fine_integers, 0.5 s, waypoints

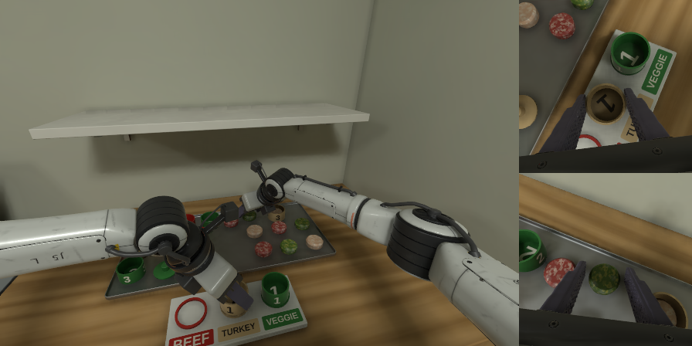R 792 -145 33, 67 19 -72, 27 -96 0, 60. L 483 -52 50, 23 -37 -90, -85 -53 0, 58. Base. Camera 160 -23 466, 88 -22 -41, -24 -97 0
79181,-14507,3327,-27953,-3805,-11317,6039,48275,-5216,5013,25075,-13918,5773,5847,0,0,0

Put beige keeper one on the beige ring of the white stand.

79160,-14513,3212,-27952,-3798,-11313,4439,48246,-5203,4825,25078,-13914,5771,7347,0,4,0
